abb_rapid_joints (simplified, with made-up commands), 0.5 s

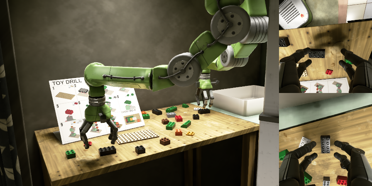R joints 42 -19 58 50 146 108 -39, 369 -456 55, 0 0 -100, -80 60 0, 47, tips 18 -32 147, 18 31 147, -18 31 147, -18 -32 147. L joints 19 -24 58 59 152 106 6, 450 299 68, 11 -7 -99, 52 85 0, 80, tips 18 48 147, 18 -47 146, -18 -47 146, -18 48 146. Torso joints 828. Base. Camera -233 901 427, 61 -77 -20, -79 -62 -4
T_ROB_R: MoveAbsJ [41.9,-18.7,58.2,49.6,145.5,107.8,-39.4], v10, fine, tool0;
T_ROB_R: g_MoveTo 47.5;
T_ROB_R: Set_thumb [18.4,-32.0,146.7];
T_ROB_R: Set_index [18.4,31.5,146.9];
T_ROB_R: Set_middle [-18.4,31.5,146.9];
T_ROB_R: Set_ring [-18.4,-31.6,146.9];
T_ROB_L: MoveAbsJ [19.1,-24.2,57.9,58.8,151.9,106.4,5.9], v10, fine, tool0;
T_ROB_L: g_MoveTo 79.8;
T_ROB_L: Set_thumb [18.4,48.3,146.7];
T_ROB_L: Set_index [18.4,-47.5,146.5];
T_ROB_L: Set_middle [-18.4,-47.5,146.5];
T_ROB_L: Set_ring [-18.4,47.5,146.5];
Set_torso [827.6];
Set_base [0.0,0.0,0.0];

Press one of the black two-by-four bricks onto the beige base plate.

T_ROB_R: MoveAbsJ [42.2,-16.1,53.4,48.0,148.0,102.6,-37.2], v60, fine, tool0;
T_ROB_R: g_MoveTo 47.7;
T_ROB_R: Set_thumb [18.4,-32.0,146.8];
T_ROB_R: Set_index [18.4,31.5,146.8];
T_ROB_R: Set_middle [-18.4,31.5,146.8];
T_ROB_L: g_MoveTo 80.2;
T_ROB_L: Set_thumb [18.4,48.4,146.7];
T_ROB_L: Set_index [18.4,-47.7,146.5];
T_ROB_L: Set_middle [-18.4,-47.7,146.5];
T_ROB_L: Set_ring [-18.4,47.7,146.5];
Set_base [0.2,0.0,0.0];
